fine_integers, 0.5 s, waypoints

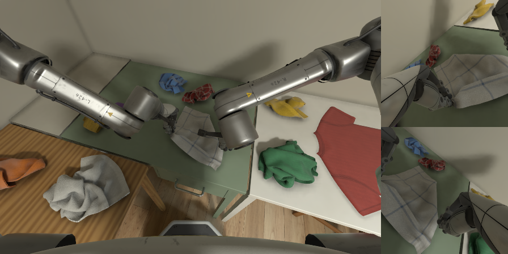R 434 -122 857, -13 4 -99, 94 -30 -13, 0, tips 19 51 133, 27 57 137, 6 43 130, -11 52 131. L 514 80 856, -12 5 -99, -90 41 13, 0, tips 17 -40 136, 26 -52 135, 9 -51 136, -12 -52 132. Base. Head 0 53. Camera 130 1 1393, 59 0 -80, 0 -100 0
43394,-12176,85744,-24517,-17881,1214,0,1872,5086,13265,2658,5674,13653,589,4340,13025,-1121,5157,13140,51411,8048,85571,16619,-25693,-1631,0,1663,-4000,13601,2553,-5238,13516,857,-5134,13570,-1153,-5151,13162,0,0,0,-2,9304

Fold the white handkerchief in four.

44148,-13810,89463,-23825,-17609,1874,0,1961,5536,13094,2375,4944,13374,599,5231,13485,-1121,5508,13141,51768,6592,89372,16592,-25126,-2618,0,2330,-8623,11246,1824,-2993,12383,474,-3944,12888,-1152,-5157,13166,10,3,0,11,9313
